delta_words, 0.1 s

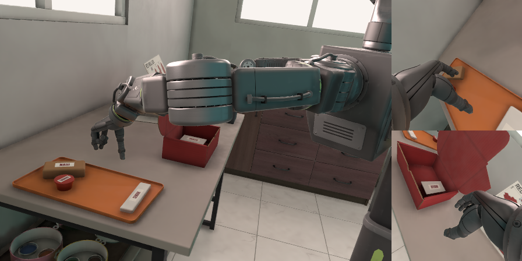R 141 327 1215, 0 100 0, -97 0 -24, 55, tips 13 6 105, 17 73 105, 3 73 105, -10 73 102, -23 73 92. L -190 350 740, 1 100 0, 85 0 -53, 77, tips 13 6 105, 20 -81 107, 6 -85 105, -8 -33 56, -18 -32 50. Base. Camera 1261, 4 34 94, 99 -12 0

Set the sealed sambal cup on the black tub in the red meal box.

R right 0 tipaway 0 open 1t500500500i500500500m500500500r500500500l500502500 L left 61 down 7 near 18 ccw 10 close 1t500501500i500496499m500500500r500500500l500500500 B500500500
